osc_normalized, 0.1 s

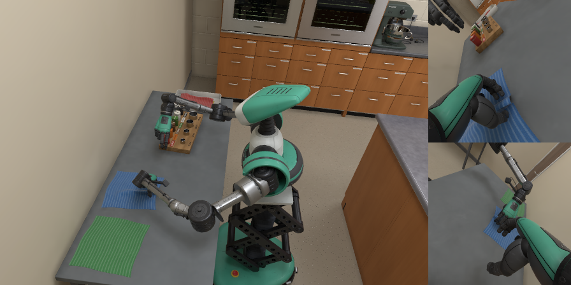R 527 -110 164, 4 1 -100, 1 100 1, 70, tips 15 5 124, 24 89 125, 6 89 125, -10 40 66, -21 39 60. L 556 106 15, 4 -2 -100, -1 100 -2, 32, tips 15 -24 124, 24 -70 125, 6 -71 125, -10 -40 66, -21 -39 59. Base. Camera 223 1144 1190, 4 -78 -62, -99 -10 7

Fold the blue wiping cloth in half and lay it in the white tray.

[0.000, 0.000, 0.000, 0.000, 0.000, 0.000, -0.45, 0.000, 0.000, 0.000, 0.000, 0.000, 0.000, 0.000, 0.000, 0.000, 0.000, 0.000, 0.000, 0.000, 0.000, 0.000, 0.000, 0.000, 0.000, 0.000, 0.000, 0.000, 0.29, 0.000, 0.000, 0.000, 0.000, 0.000, 0.000, 0.000, 0.000, 0.000, 0.000, 0.000, 0.000, 0.000, 0.000, 0.000, 0.000, 0.000, 0.000]
